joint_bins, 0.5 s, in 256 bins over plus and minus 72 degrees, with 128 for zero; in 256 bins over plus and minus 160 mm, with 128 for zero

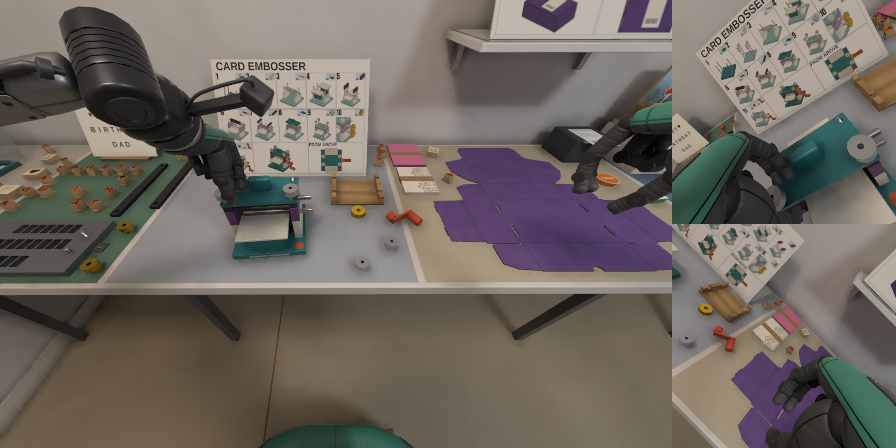R joints 109 99 -65 129 -84 79 -160, 421 -339 214, 0 0 -100, 98 20 0, 24, tips 15 27 125, 23 66 126, 6 67 126, -10 41 66, -21 39 59. L joints 122 60 -93 125 69 -86 75, 511 176 148, -1 0 -100, -99 -17 1, 27, tips 15 -25 124, 23 -67 125, 7 -69 125, -10 -40 66, -21 -39 60. Torso joints 151. Base. Head 0 32. Camera 197 -1 390, 69 0 -72, 0 -100 0

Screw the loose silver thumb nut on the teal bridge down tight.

128 128 128 128 128 128 128 65 128 128 128 128 128 128 128 128 128 128 128 128 128 128 128 127 134 129 126 128 131 120 73 128 128 128 128 127 128 128 126 129 128 128 128 128 128 128 128 128 128 128 128 128
